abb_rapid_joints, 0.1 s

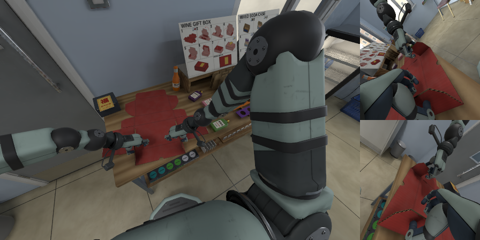R joints 142 3 -1 128 -35 -1 -69, 397 -82 852, 1 3 -100, 33 94 3, 28, tips 13 11 90, 13 67 91, 5 37 62, -9 34 55. L joints 125 45 44 126 22 -6 -85, 404 91 851, 2 -3 -100, -28 96 -3, 28, tips 13 -11 90, 13 -68 91, 5 -37 63, -8 -33 55. Torso joints 642. Base. Camera 126 -20 1369, 59 -17 -79, -28 -96 0
T_ROB_R: MoveAbsJ [142.3,2.6,-1.1,128.3,-35.3,-0.5,-68.6], vmax, fine, tool0;
T_ROB_R: g_MoveTo 28.5;
T_ROB_R: Set_thumb [12.8,10.8,90.5];
T_ROB_R: Set_index [13.1,67.1,91.0];
T_ROB_R: Set_middle [5.2,36.6,62.3];
T_ROB_R: Set_ring [-8.6,33.9,55.3];
T_ROB_L: MoveAbsJ [124.8,44.8,44.4,126.3,21.5,-5.6,-85.0], vmax, fine, tool0;
T_ROB_L: g_MoveTo 28.2;
T_ROB_L: Set_thumb [13.1,-11.3,90.5];
T_ROB_L: Set_index [12.9,-67.6,91.3];
T_ROB_L: Set_middle [5.0,-36.7,62.5];
T_ROB_L: Set_ring [-8.0,-33.4,54.9];
Set_torso [642.1];
Set_base [0.0,0.0,0.0];

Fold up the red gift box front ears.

T_ROB_R: MoveAbsJ [136.6,8.7,-0.3,130.2,-40.8,7.8,-75.7], vmax, fine, tool0;
T_ROB_R: g_MoveTo 27.8;
T_ROB_R: Set_thumb [13.4,10.9,90.0];
T_ROB_R: Set_index [12.9,67.2,91.0];
T_ROB_R: Set_middle [5.2,36.6,62.4];
T_ROB_R: Set_ring [-8.6,33.9,55.1];
T_ROB_L: MoveAbsJ [118.8,49.7,44.4,128.3,12.4,0.7,-89.5], vmax, fine, tool0;
T_ROB_L: g_MoveTo 27.9;
T_ROB_L: Set_thumb [13.1,-11.6,90.5];
T_ROB_L: Set_index [12.9,-66.9,91.3];
T_ROB_L: Set_middle [5.2,-36.7,63.1];
T_ROB_L: Set_ring [-8.0,-33.3,55.0];
Set_base [0.2,0.0,0.0];
